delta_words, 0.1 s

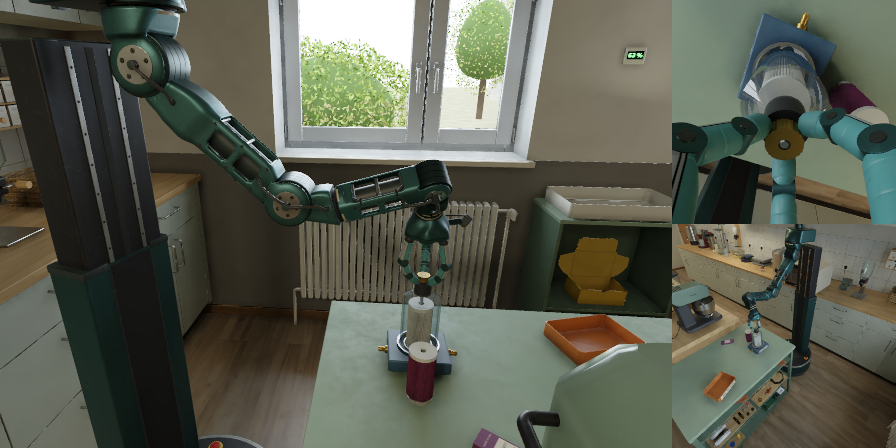R 193 423 797, 1 100 0, -23 0 -97, 24, tips 0 -19 151, 18 11 152, -18 10 152. Base. Camera 640, 0 35 94, 100 0 0

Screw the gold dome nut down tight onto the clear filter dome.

R left 1 down 2 away 1 tipleft 1 close 15t500512495i483490490m516491492 B500500500
